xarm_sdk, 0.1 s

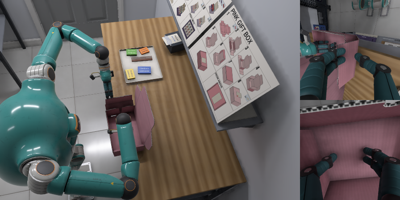R 389 -23 840, 0 1 -100, 3 100 2, 59, tips 0 -39 146, 12 37 146, -12 38 147. L 341 203 949, 2 -58 -81, -3 81 -58, 20, tips 0 19 146, 12 -18 146, -12 -18 147. Base. Camera 335 -531 2120, 16 49 -86, 98 -21 7
right.set_servo_cartesian([388.9, -23.4, 839.6, 179.1, 0.2, 178.0])
right.set_gripper_position(398)
right.move_thumb(0.0, -38.6, 145.7)
right.move_index(11.5, 37.4, 146.4)
right.move_middle(-11.5, 37.7, 146.6)
left.set_servo_cartesian([341.4, 203.1, 948.5, -144.3, -0.4, -177.9])
left.set_gripper_position(133)
left.move_thumb(0.0, 19.1, 145.7)
left.move_index(11.5, -17.9, 146.4)
left.move_middle(-11.5, -17.6, 147.0)
base.move(0.0, 0.0, 0.0)

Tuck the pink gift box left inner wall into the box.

right.set_servo_cartesian([388.8, -22.2, 825.5, 176.9, -0.2, 178.1])
right.set_gripper_position(297)
right.move_thumb(0.0, -34.6, 147.1)
right.move_index(11.5, 37.7, 146.4)
right.move_middle(-11.5, 37.1, 146.8)
left.set_servo_cartesian([344.4, 203.6, 943.8, -141.8, -0.6, -177.9])
left.set_gripper_position(134)
left.move_thumb(0.0, 19.1, 144.8)
left.move_index(11.5, -18.6, 147.0)
left.move_middle(-11.5, -18.0, 146.1)
base.move(0.0, -0.1, 0.0)
